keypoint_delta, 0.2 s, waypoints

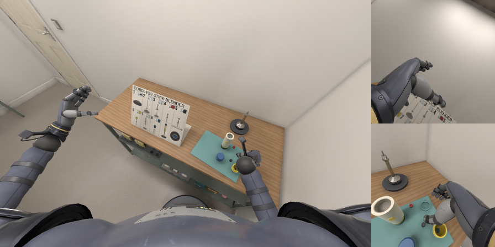R 327 680 272, -6 89 45, 99 0 14, 62, tips 15 8 124, 21 85 125, 4 86 125, -12 86 122, -28 88 109. L -388 374 377, 90 -6 44, 42 43 -80, 96, tips 15 12 123, 21 -106 124, 4 -106 125, -13 -107 122, -28 -104 102. Camera 810, 0 82 57, 100 0 0

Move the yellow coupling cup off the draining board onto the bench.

R483506455497500498506500498t500500500i500500500r500500500l500500500
